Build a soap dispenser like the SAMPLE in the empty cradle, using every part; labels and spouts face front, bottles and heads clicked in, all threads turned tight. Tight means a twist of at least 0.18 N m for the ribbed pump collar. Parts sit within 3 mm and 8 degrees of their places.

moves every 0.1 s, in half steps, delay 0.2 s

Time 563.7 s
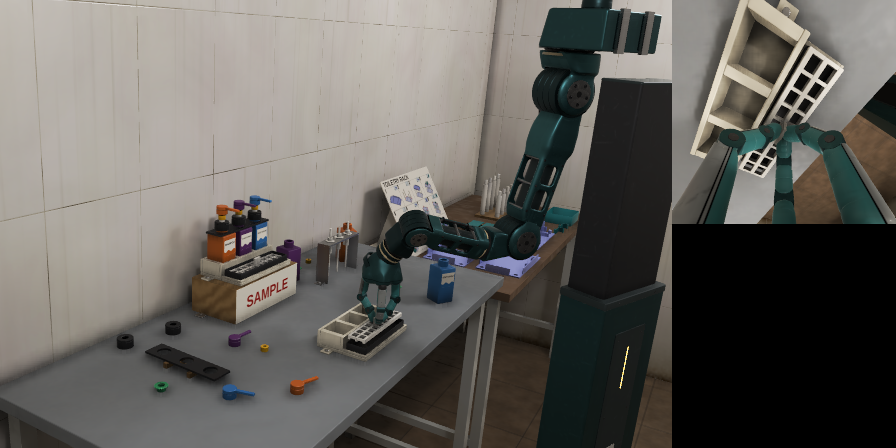C516 R534658616500600500586500449000t500488652i506503649m494503650e611608629

Rt500531477i478481479m522480479
Ri479481479m522480479
Ri479481479m522480479
Ri479481480m521480479
Ri479481480m521480480
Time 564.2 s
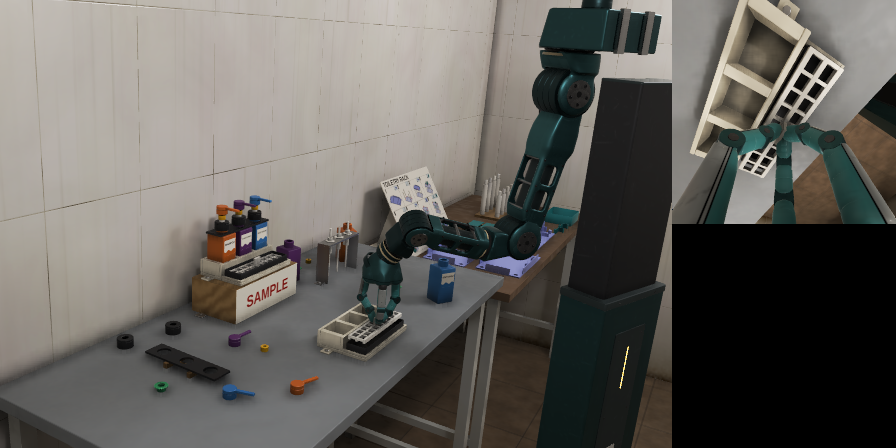C516 R534658616500600500586500449000t500488652i506503649m494503650e611608629

Rt500532477i480480480m521480480
Ri480480480m521480480
R500504500i480480481m520480480
R502508498i480480480m520480480
R502512498i481480481m520480481
R502512498t500532476i481480481m520480480
R500508500i481480481m520480481
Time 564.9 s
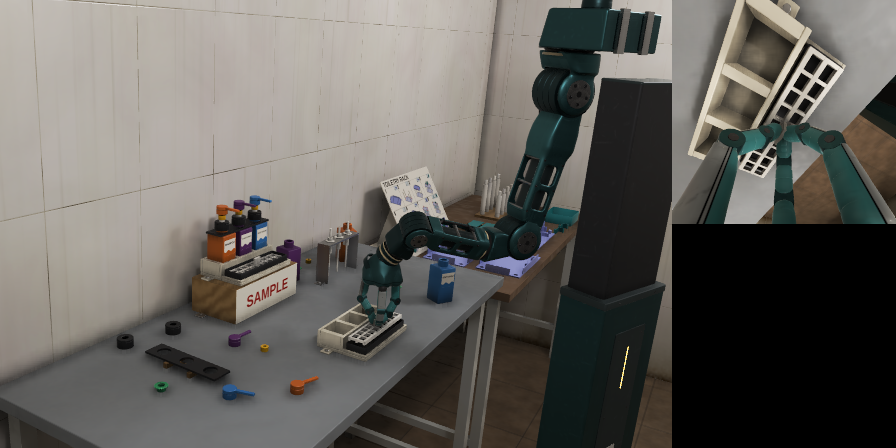C516 R534659616500600500586500449000t500488652i506503649m494503650e612608629

R500504500i481480481m519480481
Ri481480482m519479481
Ri482480482m519479481
Ri482480482m519479482
R500506500i482480482m518479482
R500512502i482480482m518479481
R500514502i483480483m518479482
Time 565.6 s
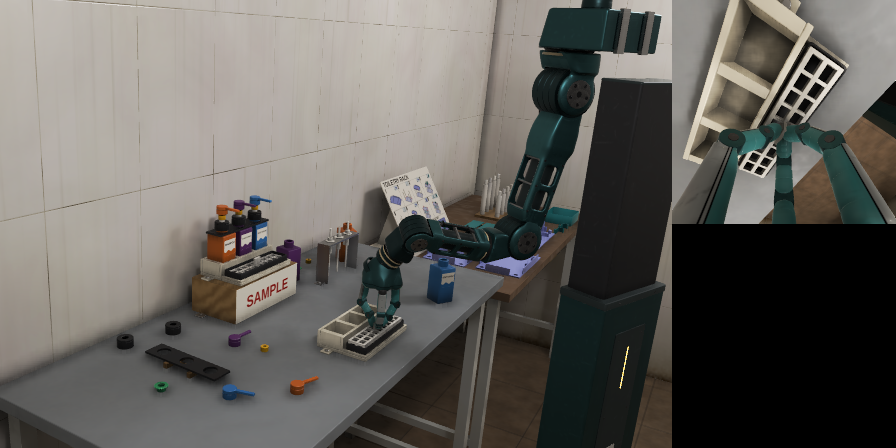C516 R534661616500600500586500449000t500488652i506503649m494503650e612608629

R500510500t500529480i484483485m516482485
Rt500513493i493492495m507492495
R500500500t500499500i501500500m499500500
Rt500499500
Rt500499500i501501500m499501500
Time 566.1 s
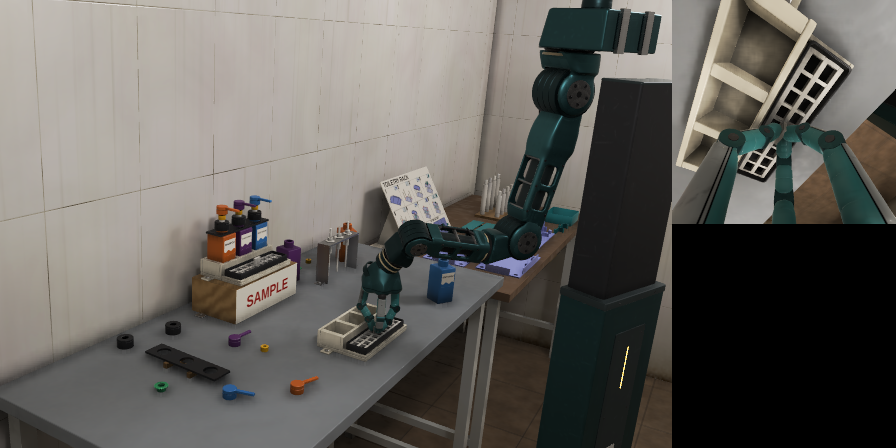C516 R534664616500600500586500449001t500488652i506504650m494503650e612608629

Rt500499499i502501500m498501500
Rt500499499i502501500
Rt500499499m498501500
hold
R500498500t500495500i506503501m494504501
R502494498i507504502m493504502
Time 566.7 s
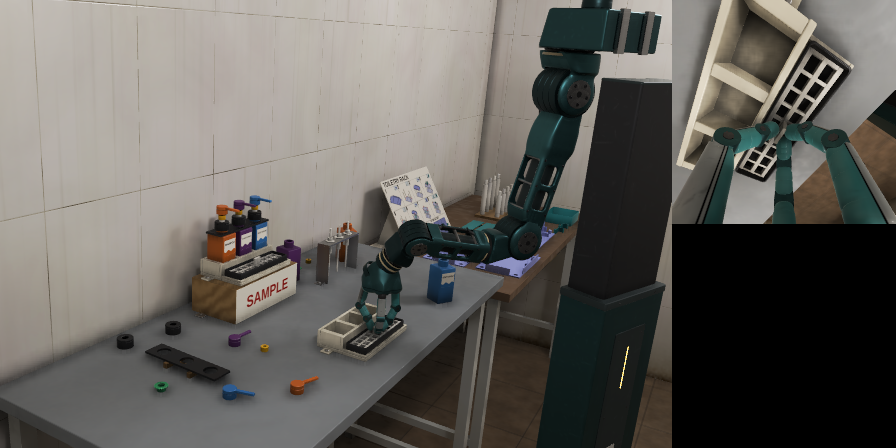C516 R534663616500600500586500449008t500484652i509505650m491505650e612608629

Rt500496501i507504502m493504502
R502498500i505503501m495503501
Ri503502501
hold
hold
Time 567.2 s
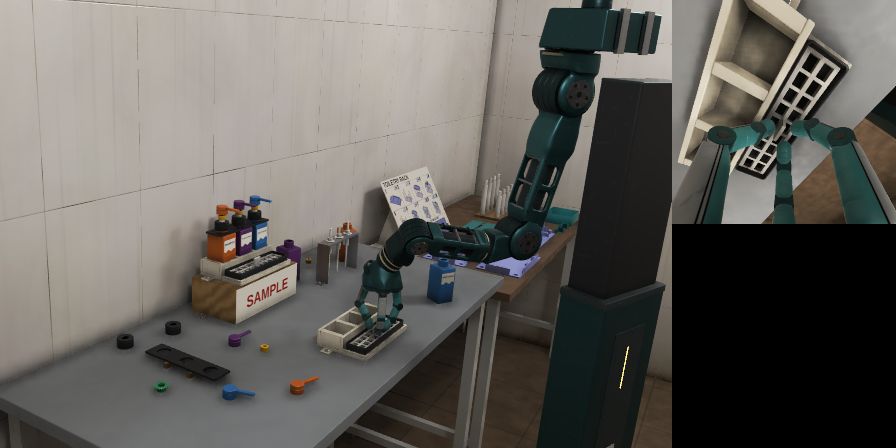C516 R535663615500600500586500449023t500479652i516509652m483510652e612608629

R500488502
R502474504500502500500
R515458521500506500500
R530450544500512500500t500498500i502501500m498501500
R547454570500520500500t500493500i507504500m494504500
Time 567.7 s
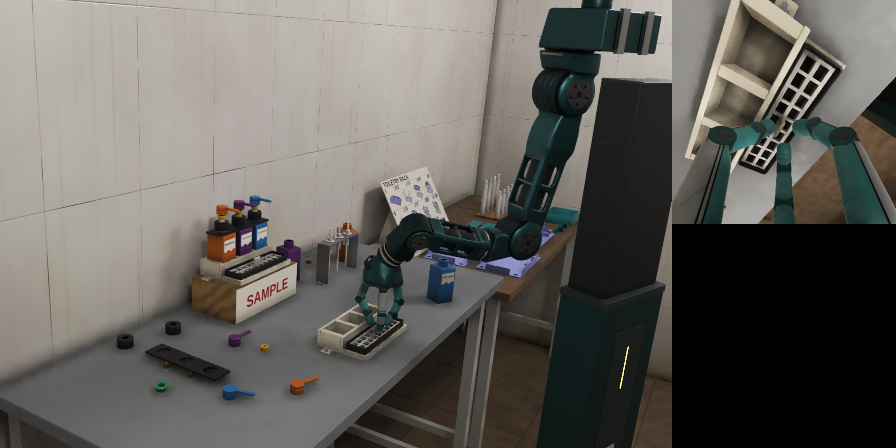C516 R535659616500600500586500448025t500479653i518510652m482510652e612608629

R560462591500528498500t500492500i507504500m493504500
R567466601502534498500
R567468601502538500500
R567470601502540500500
R565470601500544498500
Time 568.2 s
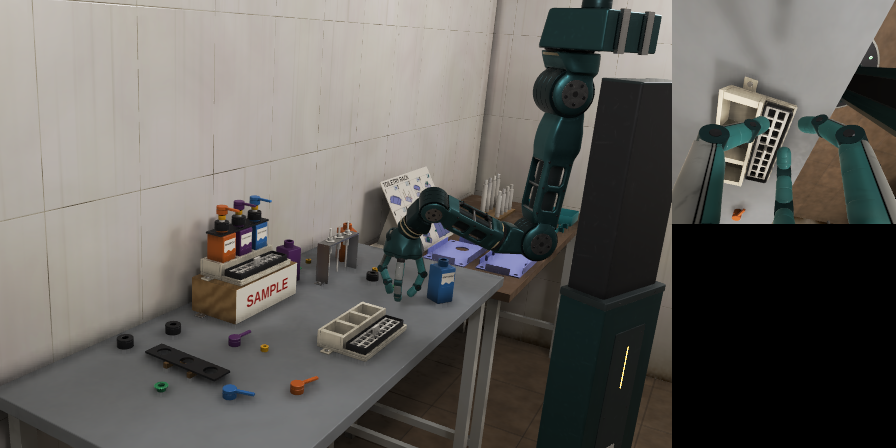C516 R550648638500600500571500429040t500471653i525514652m475514652e623610634

R565468601500548498500
R567468603502548498500
R567468603502550498500
R565470601502552498500
R561476595502550498500
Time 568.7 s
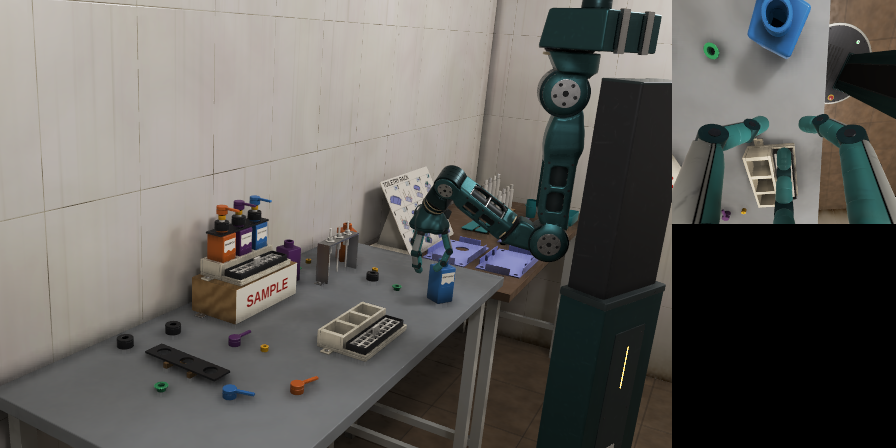C516 R568639665499600499536499407042t500471653i525514652m475515652e632610634

R556484587502544498500
R539496564502530498500
R520508537502516498500
R507510514502508498500
R502504504
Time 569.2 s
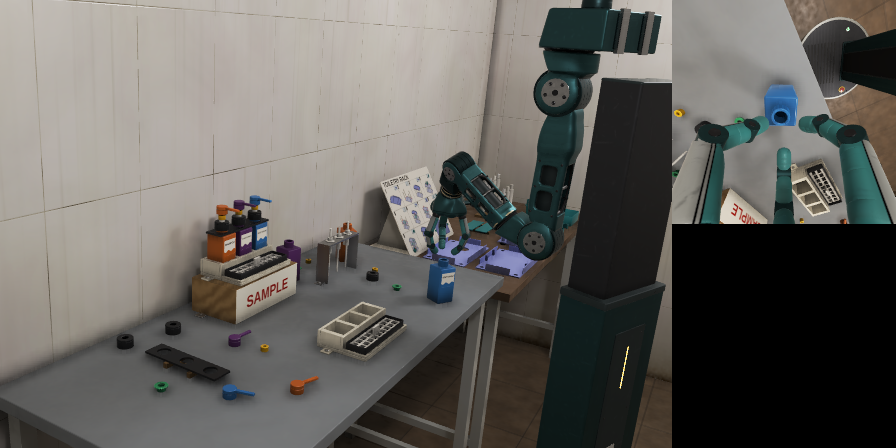C516 R581635686499600499500499400042t500471653i525514652m475515652e628610635

hold
hold
hold
R500520500500498500500
R500538500500496500500
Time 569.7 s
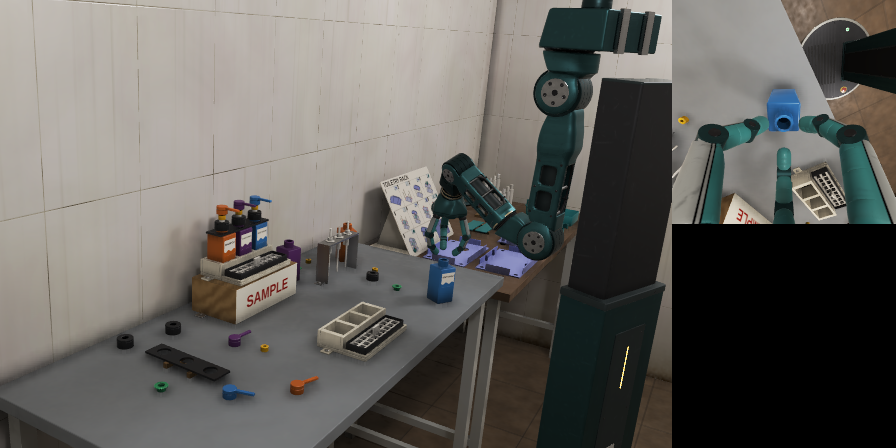C516 R582636687500600500497500400042t500471653i525514652m475515652e628610635

R502540500
R502530500
R500516498
hold
hold
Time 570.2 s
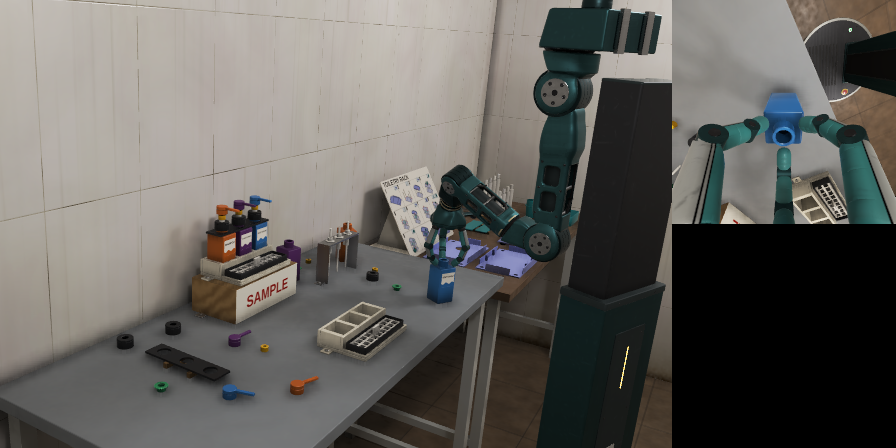C516 R582644687500600500499500400042t500471653i525514652m475515652e631610632

Rt500503500i498499500m502499500
Rt500505500i496497500m504498500
Rt500505500
Rt500505500i496497500m504498500
Rt500505500i496497500m504498500
Rt500505500i496497500m504498500
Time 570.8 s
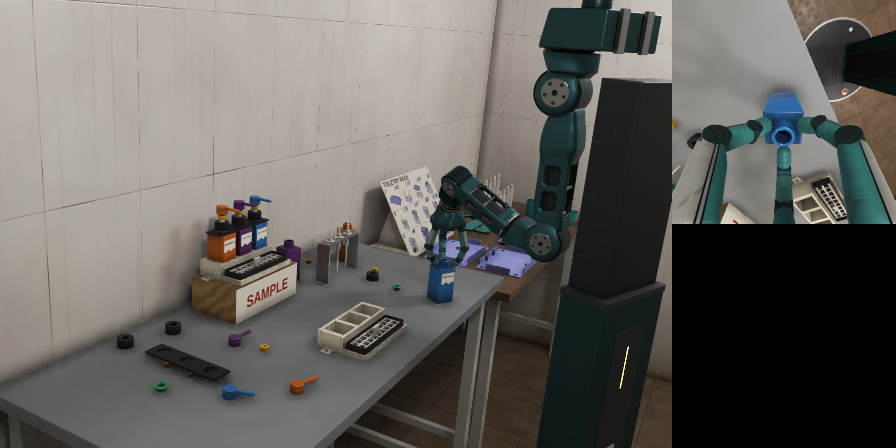C516 R582644687500600500499500400034t500475653i522513653m477513652e631610632

Rt500505500i496497500m504498500
Rt500501500i498499500m504498500
Rt500506497i493496496m506496497
Rt500518491i479488487m520488488
Rt500527484i468481476m531482477
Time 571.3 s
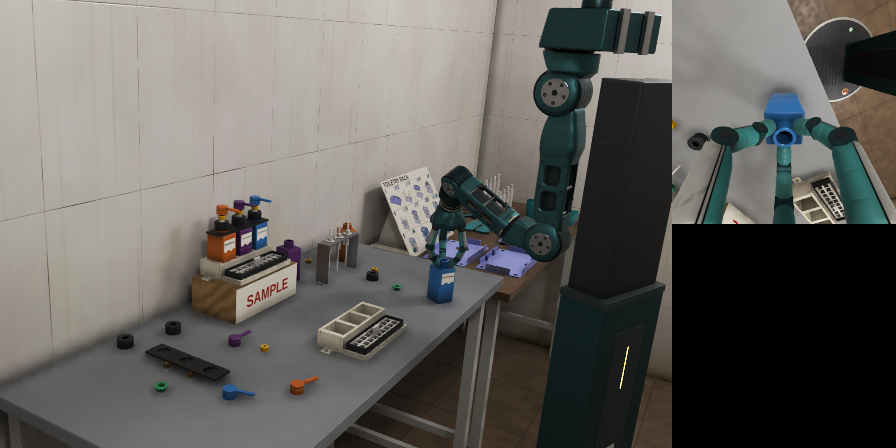C516 R582644687500600500499500400025t500479653i518511653m482511653e631610632

Rt500522488i474485483m525485483
Rt500520489
Rt500519490
Ri474485483
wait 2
R492488494500498500500
R481476483500492500500
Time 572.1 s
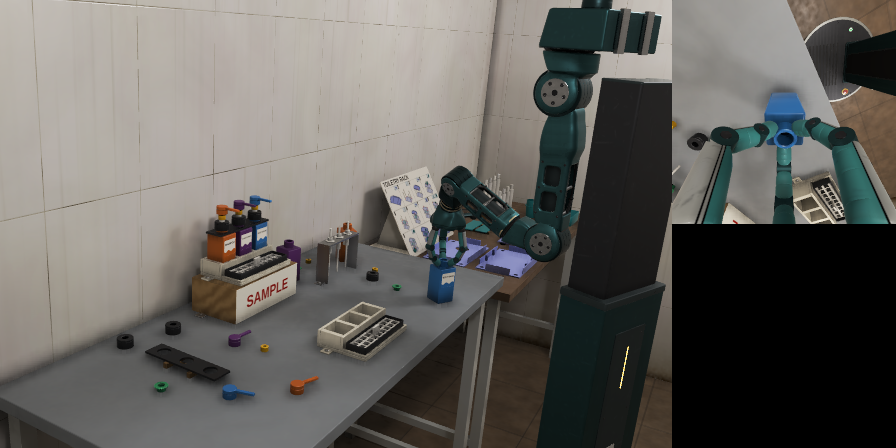C516 R582644687500600500499500400021t500483651i517510652m483510652e631610632

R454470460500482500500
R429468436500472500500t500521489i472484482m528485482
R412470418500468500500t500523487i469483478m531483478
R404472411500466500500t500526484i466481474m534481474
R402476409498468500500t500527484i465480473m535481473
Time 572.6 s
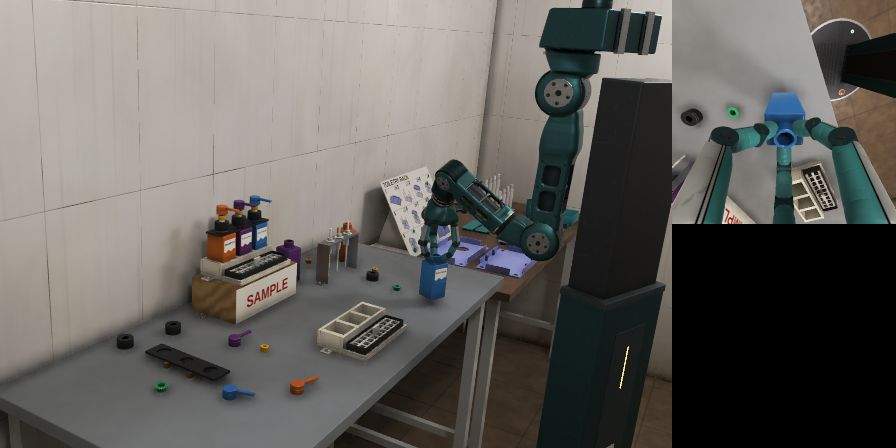C516 R573638679500600500511500401021t500483651i517510652m483510652e628610635

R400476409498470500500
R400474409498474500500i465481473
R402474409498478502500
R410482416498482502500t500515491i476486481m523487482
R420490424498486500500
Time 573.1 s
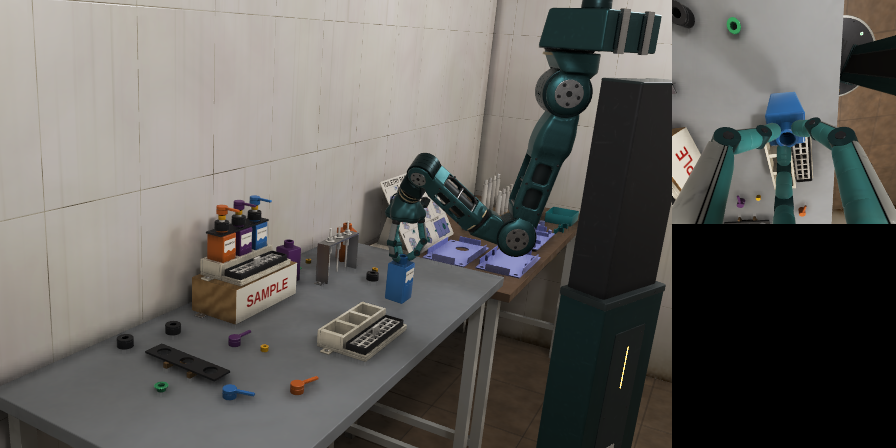C516 R547631655501600501539501408000t500495646i506503646m494504646e610608635

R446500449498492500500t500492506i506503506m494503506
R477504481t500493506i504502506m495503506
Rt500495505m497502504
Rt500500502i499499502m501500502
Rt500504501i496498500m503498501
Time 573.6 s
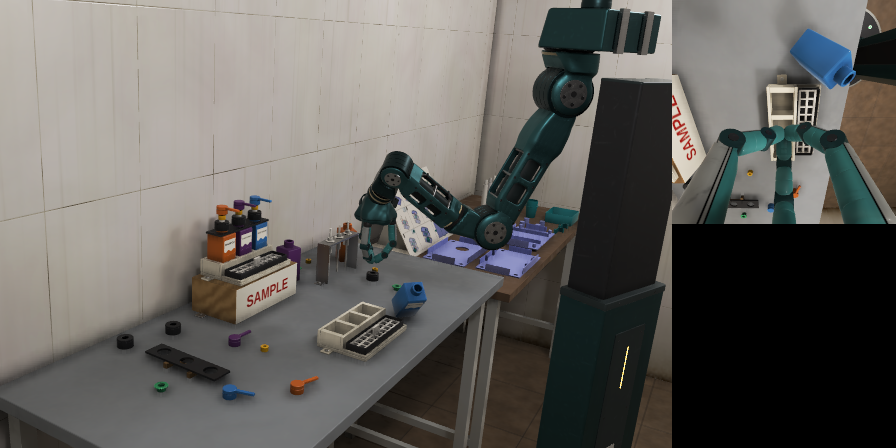C516 R530629639501600501548500412003t500490650i509505651m491505650e595604630

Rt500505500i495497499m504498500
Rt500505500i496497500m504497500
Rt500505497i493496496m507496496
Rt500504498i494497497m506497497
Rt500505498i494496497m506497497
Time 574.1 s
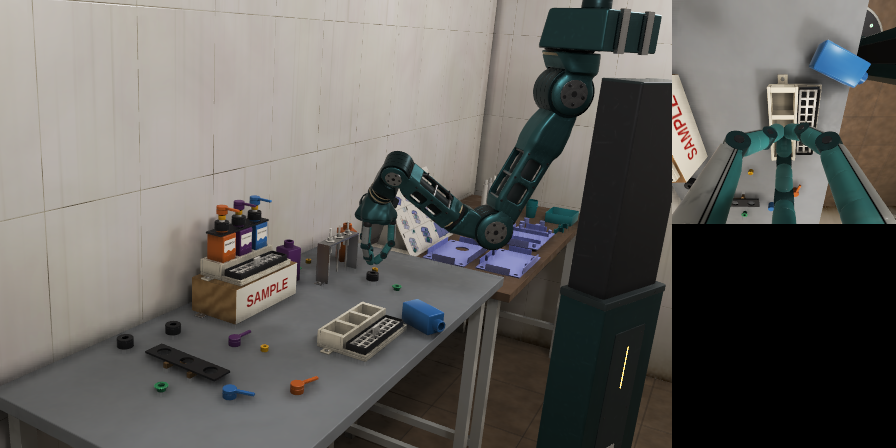C516 R530629639500600500548500412000t500492653i507504653m492505653e596604631

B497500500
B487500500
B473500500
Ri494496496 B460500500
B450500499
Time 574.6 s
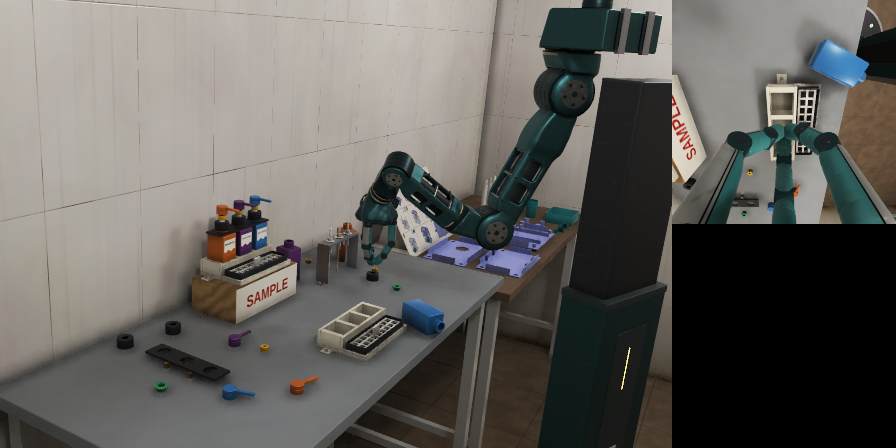C516 R531630638500600500548500412000t500492653i507504654m493504653e597604629

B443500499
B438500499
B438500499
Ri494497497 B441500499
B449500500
